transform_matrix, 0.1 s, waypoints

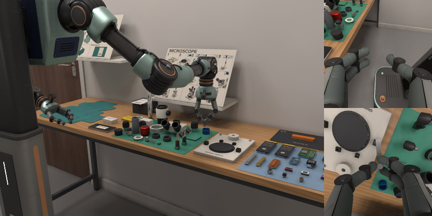R 442 -518 123, -2 -1 -100, -27 96 0, 2, tips 0 -10 146, 12 9 147, -12 10 147. L 217 92 101, 0 -88 -47, -100 0 0, 30, tips 0 24 145, 12 -23 146, -12 -23 146. Base. Camera -751 -976 532, 84 47 -27, 48 -87 -3
right matrix: -0.963 -0.270 -0.022 0.442 -0.269 0.963 -0.005 -0.518 0.023 0.001 -1.000 0.123; gripper: 0.002; thumb: 0.000 -0.010 0.146; index: 0.012 0.009 0.147; middle: -0.012 0.010 0.147
left matrix: 0.000 -1.000 0.003 0.217 -0.470 -0.002 -0.883 0.092 0.883 -0.002 -0.470 0.101; gripper: 0.030; thumb: 0.000 0.024 0.145; index: 0.012 -0.023 0.146; middle: -0.012 -0.023 0.146
base: 0.000 0.000 0.000

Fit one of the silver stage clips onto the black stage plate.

right matrix: -0.999 -0.040 -0.032 0.459 -0.040 0.999 0.000 -0.556 0.032 0.001 -0.999 0.099; gripper: 0.000; thumb: 0.000 -0.006 0.144; index: 0.012 0.004 0.144; middle: -0.012 0.005 0.146
left matrix: 0.000 -1.000 0.005 0.217 -0.473 -0.004 -0.881 0.092 0.881 -0.002 -0.473 0.102; gripper: 0.029; index: 0.012 -0.023 0.147; middle: -0.012 -0.023 0.147
